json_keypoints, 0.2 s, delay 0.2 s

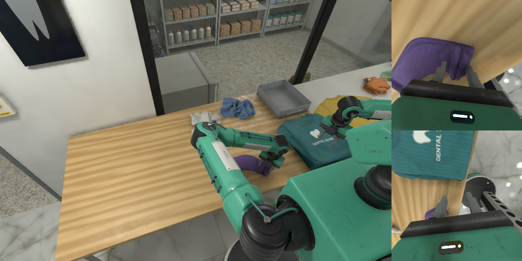R 380 -320 221, -1 0 -100, -94 -35 1, 48. L 432 -73 37, 8 5 -100, -81 -58 -10, 50. Base. Camera -24 441 990, 64 -19 -74, -30 -95 -2
{"right": {"points": [380.8, -320.1, 340.7, 412.1, -307.8, 220.5, 348.0, -331.6, 220.8]}, "left": {"points": [422.2, -79.1, 156.5, 403.6, -93.1, 33.7, 460.0, -52.2, 40.4]}, "base": [0.0, 0.0, 0.000]}

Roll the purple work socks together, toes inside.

{"right": {"points": [381.0, -320.2, 340.5, 412.3, -307.9, 220.3, 348.2, -331.7, 220.6]}, "left": {"points": [417.8, -82.2, 148.4, 397.7, -97.2, 25.9, 454.2, -55.9, 31.7]}, "base": [0.0, -0.1, 0.000]}
